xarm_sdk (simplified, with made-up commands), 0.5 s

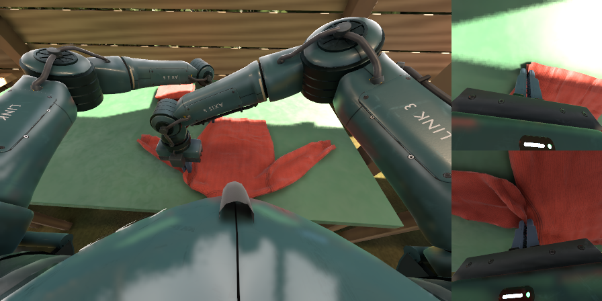R 355 141 17, 1 1 -100, -1 -100 -1, 4. L 598 89 18, 14 -6 -99, -2 -100 5, 4. Base. Head 3 52. Camera 105 4 434, 62 3 -78, 5 -100 0
right.set_servo_cartesian([355.5, 140.5, 16.7, -179.4, -0.5, -0.7])
right.set_gripper_position(28)
left.set_servo_cartesian([597.7, 89.2, 17.8, 176.9, -8.3, -0.6])
left.set_gripper_position(31)
base.move(0.0, 0.0, 0.0)
head.move(2.9, 51.6)

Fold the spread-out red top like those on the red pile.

right.set_servo_cartesian([355.9, 132.1, 33.3, -178.9, -0.5, -0.8])
right.set_gripper_position(14)
left.set_servo_cartesian([597.8, 81.4, 29.5, 182.4, -8.0, -0.7])
left.set_gripper_position(0)
base.move(-0.1, 0.1, 0.0)
